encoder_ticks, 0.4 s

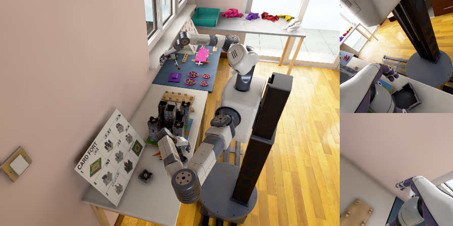R joints 117 59 -105 93 90 -63 22, 617 -316 272, 0 0 -100, 98 22 0, 96, tips 15 -13 123, 24 104 125, 6 106 125, -10 40 66, -21 39 60. L joints 70 87 -86 136 115 -68 -76, 262 247 72, -1 0 -100, 44 90 0, 74, tips 15 -3 124, 24 -91 125, 7 -91 126, -10 -41 66, -21 -39 59. Torso joints 558. Base. Camera -45 977 1060, 35 -67 -65, -90 -44 -2
3383,2725,848,3107,3077,1333,2302,96,15,-13,123,24,104,125,6,106,125,-10,40,66,-21,39,60,2848,3036,1071,3596,3353,1275,1178,74,15,-3,124,24,-91,125,7,-91,126,-10,-41,66,-21,-39,59,558,0,0,2048

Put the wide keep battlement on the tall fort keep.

3383,2725,848,3107,3077,1333,2302,96,15,-13,123,24,106,124,6,107,125,-10,41,65,-21,39,60,2831,3032,1059,3589,3334,1293,1165,74,15,-3,124,24,-92,125,7,-91,125,-10,-41,65,-21,-39,59,558,0,0,2048
